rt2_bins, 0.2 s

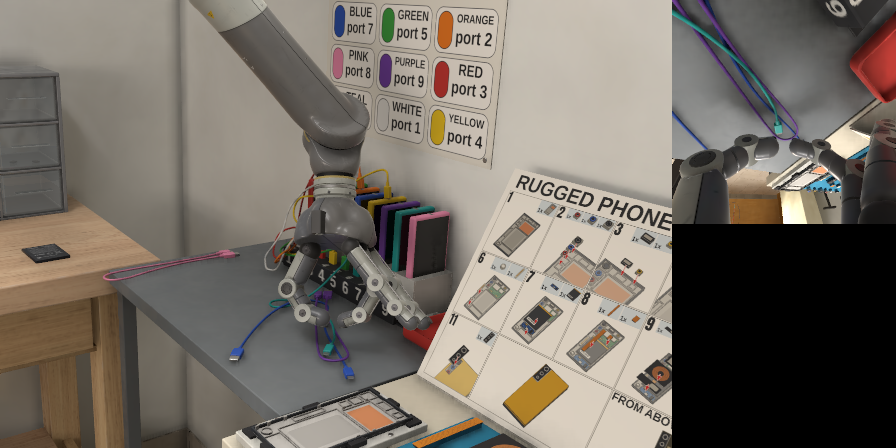R 541 -282 39, -31 -24 -92, 23 -96 18, 12, tips 0 -18 158, 30 119 162, 0 17 160, -30 120 162. Base. Camera -263 -810 473, 80 53 -29, 56 -83 4

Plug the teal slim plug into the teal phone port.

0 128 128 127 128 128 128 234 128 128 128 128 128 128 128 128 128 128 128 128 128 128 128
